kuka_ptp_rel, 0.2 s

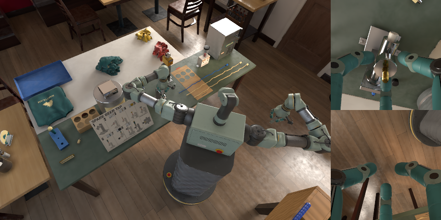R joints 90 85 -77 129 -125 125 91, 318 -408 266, 0 0 -100, 0 100 0, 31, tips 0 -24 147, 20 12 147, -20 12 146. L joints 65 81 -67 121 122 -110 89, 361 421 181, 0 0 -100, -97 -25 0, 39, tips 0 28 146, 24 -13 146, -24 -14 147. Torso joints 398. Base. Camera -533 151 1385, 52 14 -85, 30 -95 3

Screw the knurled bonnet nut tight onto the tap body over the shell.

R: GRIP(30.6)
L: PTP_REL {A1 1.18, A2 -0.02, A3 -1.39, A4 -0.06, A5 -0.08, A6 0.31, A7 23.45}
